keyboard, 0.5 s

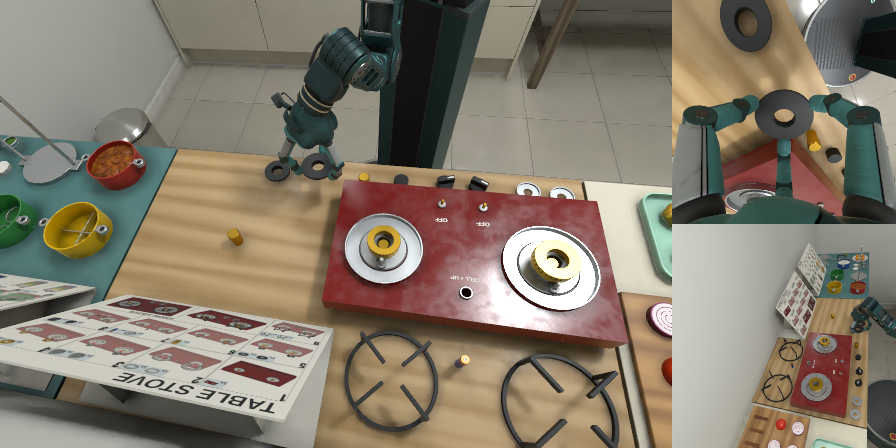R -86 585 482, -1 100 -1, 96 2 28, 66, tips 0 -42 152, 36 21 152, -35 20 152. Base. Camera 654, -7 87 49, 100 8 0

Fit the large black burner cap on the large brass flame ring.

> d83 r61 s83 k3 q20 j2 x15
